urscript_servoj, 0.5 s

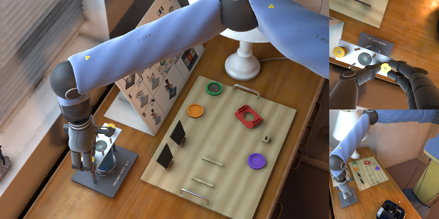R joints 86 26 -107 69 -71 4 30, 920 -211 919, 0 0 -100, -24 97 0, 16, tips 0 -20 176, 15 19 177, -15 19 178. Torso joints 856. Base. Camera 406 408 2222, 24 -53 -81, -92 -39 -1
servoj([1.5071, 0.4543, -1.8723, 1.1998, -1.2434, 0.0612, 0.5195])
rq_move(228)
set_thumb([0.000, -0.020, 0.176])
set_index([0.015, 0.019, 0.177])
set_middle([-0.015, 0.019, 0.178])
set_torso([0.856])
set_base([0.000, 0.000, 0.0000])

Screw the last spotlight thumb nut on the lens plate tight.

servoj([1.4886, 0.4578, -1.8347, 1.1946, -1.2646, 0.0356, 1.1227])
rq_move(253)
set_thumb([0.000, -0.001, 0.168])
set_index([0.015, 0.007, 0.173])
set_middle([-0.015, 0.002, 0.171])
set_base([0.000, 0.000, 0.0005])
